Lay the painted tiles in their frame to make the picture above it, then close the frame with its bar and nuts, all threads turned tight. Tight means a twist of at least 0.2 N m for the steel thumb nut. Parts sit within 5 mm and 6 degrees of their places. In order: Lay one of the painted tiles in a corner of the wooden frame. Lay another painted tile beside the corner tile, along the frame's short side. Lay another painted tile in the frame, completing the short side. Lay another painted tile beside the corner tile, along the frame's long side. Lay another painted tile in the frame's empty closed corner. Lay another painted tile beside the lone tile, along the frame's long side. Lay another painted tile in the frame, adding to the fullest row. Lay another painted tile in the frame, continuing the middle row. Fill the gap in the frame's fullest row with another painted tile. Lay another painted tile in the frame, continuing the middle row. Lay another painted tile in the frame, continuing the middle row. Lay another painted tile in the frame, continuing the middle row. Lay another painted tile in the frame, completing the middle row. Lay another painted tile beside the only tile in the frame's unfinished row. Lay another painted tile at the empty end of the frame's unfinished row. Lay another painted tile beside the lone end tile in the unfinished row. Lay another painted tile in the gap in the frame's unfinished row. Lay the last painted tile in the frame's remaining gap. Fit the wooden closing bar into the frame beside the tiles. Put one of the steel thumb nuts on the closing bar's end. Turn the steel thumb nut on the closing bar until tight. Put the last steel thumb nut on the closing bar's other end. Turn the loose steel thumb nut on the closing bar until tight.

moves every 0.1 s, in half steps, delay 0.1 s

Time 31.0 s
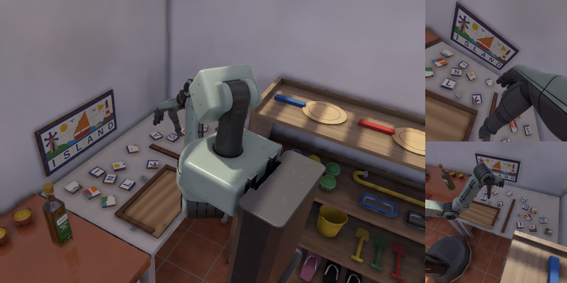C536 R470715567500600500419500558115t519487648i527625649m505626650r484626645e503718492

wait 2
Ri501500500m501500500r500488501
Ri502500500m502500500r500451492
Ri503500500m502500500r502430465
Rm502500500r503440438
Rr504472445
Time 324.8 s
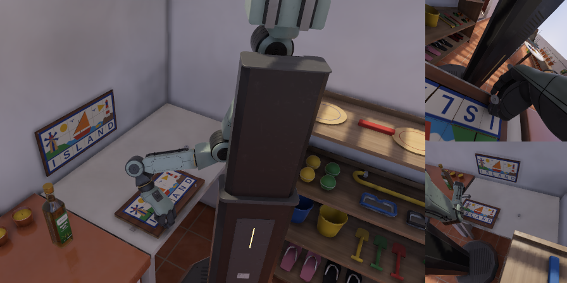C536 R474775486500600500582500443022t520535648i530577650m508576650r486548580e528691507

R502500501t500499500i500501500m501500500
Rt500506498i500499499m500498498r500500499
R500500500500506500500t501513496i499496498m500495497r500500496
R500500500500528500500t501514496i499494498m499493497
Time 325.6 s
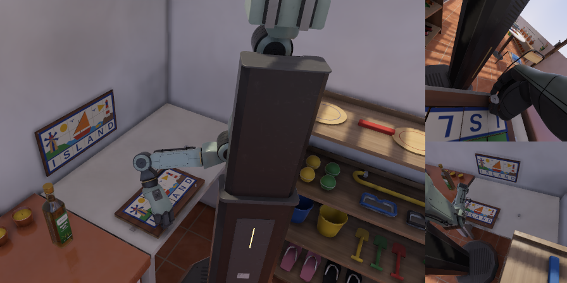C536 R475775486501600501548500413018t519538648i530575649m508574649r486548574e535693509

R501500498499600502500t503514496i499494499m500494498r500501497
R501500498500596503500t503515496r500501497
R501500498502594501500t503516495i499493498m500494498r500501497
R501500498502584501500r500501497
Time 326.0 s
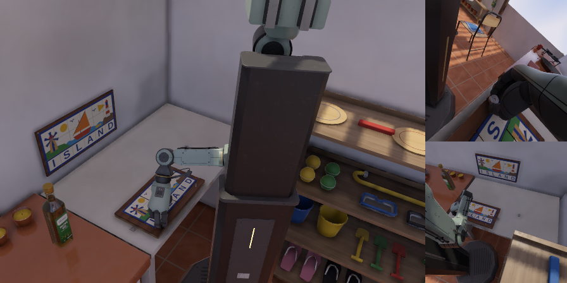C536 R475775486501600500476501403017t519538648i530574649m508573649r486549570e556695510

R500500497500574503500
R500500497500566503500r500502498
R500500497500558503500
R500500497500550503500
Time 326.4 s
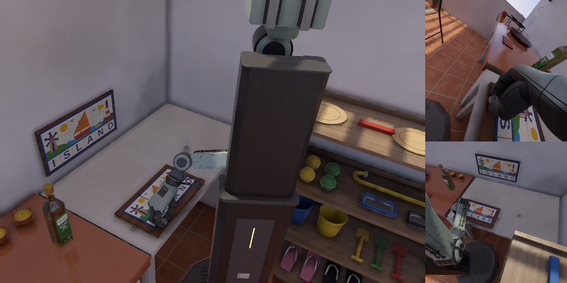C536 R475775486502600500429501430017t518538648i531574649m508573649r486551567e573694509

R500500497502546501500
R500500497502542501500
R500500497502538501500
R498500499502534501500t505516496
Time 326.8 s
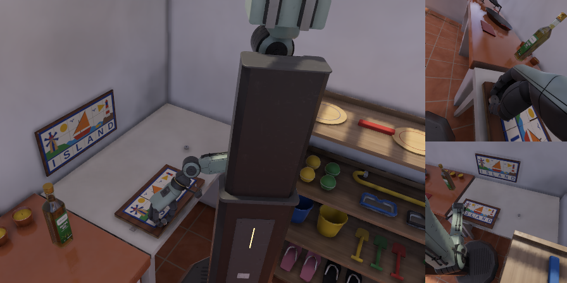C536 R475775486501600500409501458017t518538648i531574649m508573649r486552567e581692512

R498500499502532501500
R498500499502532501500
R498500496502532501500
R498500496502532501500
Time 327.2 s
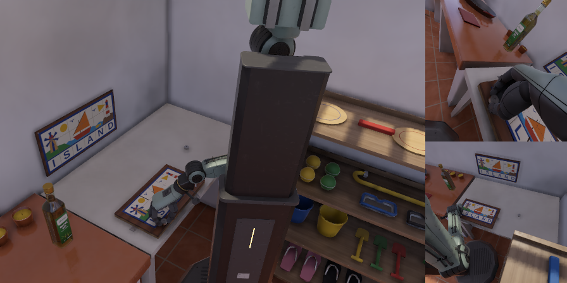C536 R475775486501600500402501482017t519538648i531574649m508573649r486552567e583691516

R497500497502532501500
R497500497502534501500
R497500497502538501500
R497500497500542500500
